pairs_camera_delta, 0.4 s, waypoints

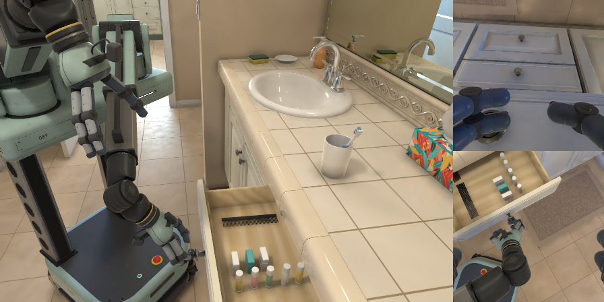R -190 -43 568, 37 84 39, -29 50 -82, 126, tips 0 -75 146, 12 74 147, -12 74 147. L -99 258 843, 56 64 52, -16 -53 83, 31, tips 0 25 130, 12 -23 130, -12 -23 130. Camera 690, 1 -85 -53

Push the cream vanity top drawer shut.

R: position x=+0 y=+0 z=+0 rotation rx=+0.0 ry=+0.0 rz=+0.0 | L: position x=+102 y=-8 z=+15 rotation rx=+1.3 ry=+4.2 rz=-7.2 grip=+1 thumb thumb_x=+0 thumb_y=+0 thumb_z=+0 middle middle_x=+0 middle_y=-1 middle_z=+2
